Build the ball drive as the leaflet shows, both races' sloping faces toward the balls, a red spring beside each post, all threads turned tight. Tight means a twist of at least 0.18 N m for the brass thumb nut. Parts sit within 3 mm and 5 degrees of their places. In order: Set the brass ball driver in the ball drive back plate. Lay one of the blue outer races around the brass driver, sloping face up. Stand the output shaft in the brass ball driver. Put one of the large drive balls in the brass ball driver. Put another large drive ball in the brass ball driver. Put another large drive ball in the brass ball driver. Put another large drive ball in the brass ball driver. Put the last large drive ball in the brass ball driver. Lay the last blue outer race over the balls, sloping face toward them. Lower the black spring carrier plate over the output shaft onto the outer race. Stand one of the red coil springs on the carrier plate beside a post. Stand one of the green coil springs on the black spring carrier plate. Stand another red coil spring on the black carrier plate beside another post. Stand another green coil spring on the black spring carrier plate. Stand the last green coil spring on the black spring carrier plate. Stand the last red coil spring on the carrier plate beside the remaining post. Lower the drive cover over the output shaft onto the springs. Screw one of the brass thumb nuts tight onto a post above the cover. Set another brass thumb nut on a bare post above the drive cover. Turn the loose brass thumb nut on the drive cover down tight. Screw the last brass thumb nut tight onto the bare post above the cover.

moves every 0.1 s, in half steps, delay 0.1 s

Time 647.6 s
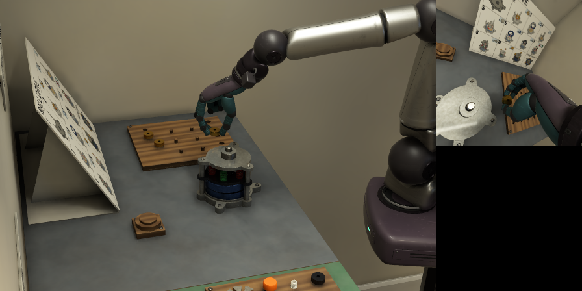C528 R508680605499600500403499523018t515531623i524563625m506564625r490542556l478541551e622614611

R556496475
R535510485
R519516494
R508512497
hold
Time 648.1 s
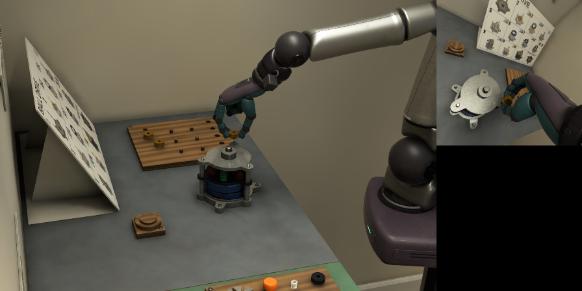C528 R515681601499600500403499523018t515531623i524563625m506564625r490542556l478541551e628614615

hold
R502500501
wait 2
R502502501
R504504502
hold
R501504503
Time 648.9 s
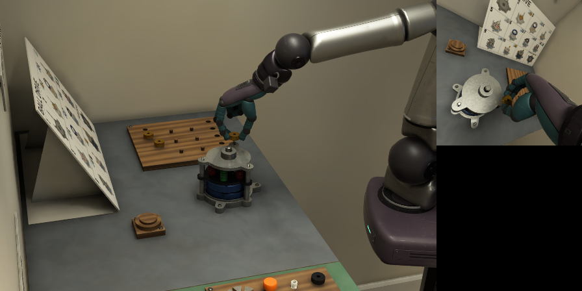C528 R515682601500600500403500523018t515531623i524563625m506564625r490542556l478541551e628614615

R501504503
R501506503
R502506501
R502506501
hold
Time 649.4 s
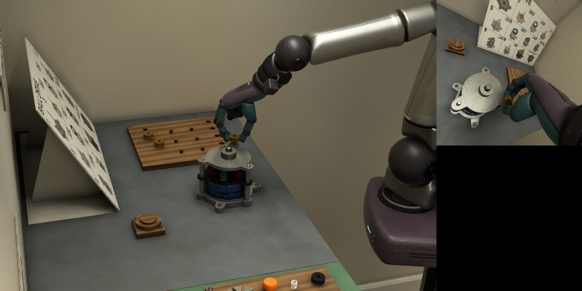C528 R515683601500600500403500523018t515531623i524563625m506564625r490542556l478541551e628614615

R502504501
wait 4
Rt500508498i499495499m500495498
Rt500499500i500499500m500499500
Rt500498500i500502500m500502500
Rt500497500i500503500m500503500
hold
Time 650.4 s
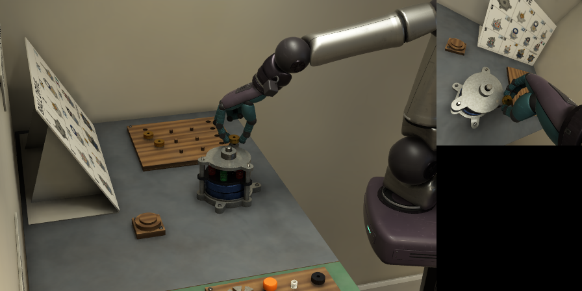C528 R515684601499600500403499523021t515529624i524565625m506565626r490542556l478541551e628614615

R502500501i500502500
Ri500501500m500501500
hold
R489498503i500499500
R466498509t500499500i500501500m500501500r500498503l501498502
R454498498t500498501r500498506l501498505
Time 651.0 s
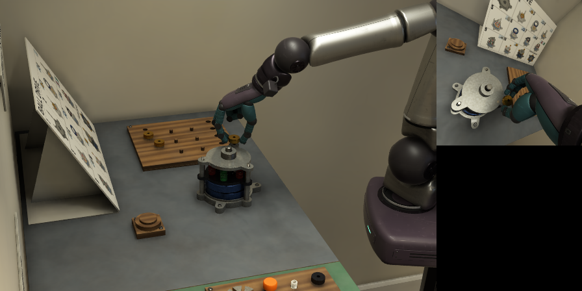C528 R514684601500600500403500523028t515525624i524567625m506568625r490542556l478541551e627614613

R453498473
R485500456t501508499r500500503l500500503
R533500454t502514498r500500502
R569500480t501511498l500500501
R578498516t500502500r500500502l500500502
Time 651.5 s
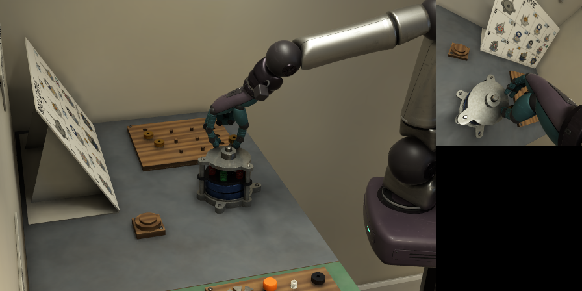C528 R512684596500600500403500523028t515526624i524568625m506569625r490540562l478540556e623614611

R564498547t500498501r500500502
R548500568m500497499r500500502l500500502e554508544
R519502576m498487497
R475504566m498481496r500500501
R443504536i495484499m499485496
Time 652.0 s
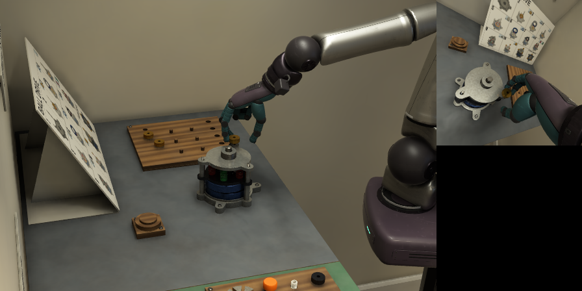C528 R520684604499600500403499522037t515525625i528582626m506572626r490540565l478539559e634615619

R429502490i496485498m500498500
R437500456i499497500m501503501
R452498436i500501500r500500501l501500501
R488498433
R532500438t512512499i501502500
